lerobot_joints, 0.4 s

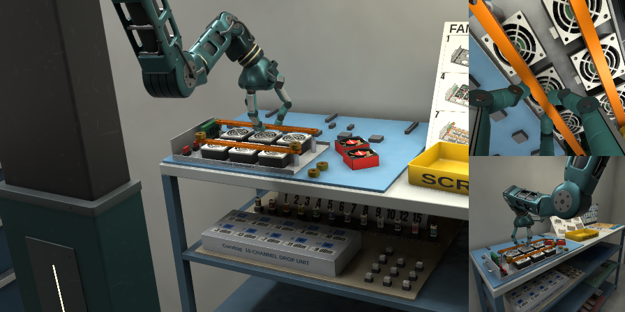R joints -9 16 89 -36 -88 -116, 499 5 951, 0 1 -100, -51 86 1, 32, tips 0 -32 152, 8 5 152, -28 16 152. Torso joints 834. Base. Camera -786 -812 1444, 76 54 -35, 54 -83 -11
{"j1.pos": -9.5, "j2.pos": 15.7, "j3.pos": 89.2, "j4.pos": -36.5, "j5.pos": -88.3, "j6.pos": -115.6, "grip.pos": 22, "thumb_x.pos": 0.0, "thumb_y.pos": -31.7, "thumb_z.pos": 151.8, "index_x.pos": 7.9, "index_y.pos": 4.6, "index_z.pos": 152.4, "middle_x.pos": -28.1, "middle_y.pos": 16.2, "middle_z.pos": 151.9, "t1.pos": 833.6, "forward.pos": 0.0, "left.pos": 0.0, "turn_left.pos": 0.0}

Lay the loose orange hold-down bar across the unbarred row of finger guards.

{"j1.pos": -9.5, "j2.pos": 15.7, "j3.pos": 88.7, "j4.pos": -36.5, "j5.pos": -87.9, "j6.pos": -115.3, "grip.pos": 12, "thumb_x.pos": 0.0, "thumb_y.pos": -26.1, "thumb_z.pos": 150.1, "index_x.pos": -11.6, "index_y.pos": -6.1, "index_z.pos": 138.7, "middle_x.pos": -23.2, "middle_y.pos": 13.3, "middle_z.pos": 150.5, "t1.pos": 833.6, "forward.pos": 0.0, "left.pos": 0.0, "turn_left.pos": 0.0}
